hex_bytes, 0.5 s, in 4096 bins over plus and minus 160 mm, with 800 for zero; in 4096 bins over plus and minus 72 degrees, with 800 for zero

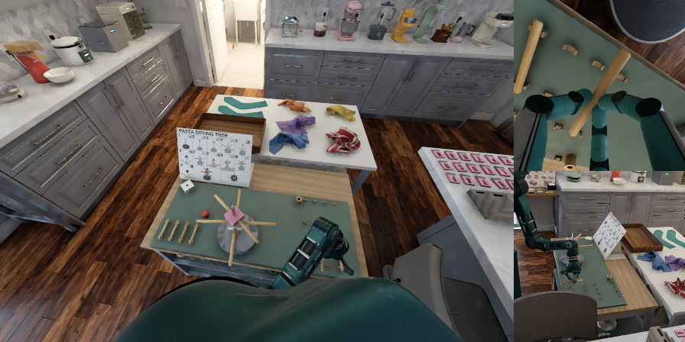R 255 790 231, -9 99 6, -99 -10 13, 6, tips 0 -18 152, 6 4 148, -7 4 148. Base. Head -35 50. Camera 896, 0 77 64, 100 0 0

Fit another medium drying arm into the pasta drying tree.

AFDDD37056B97F2783FFF800800800800800800800800800800800800800800
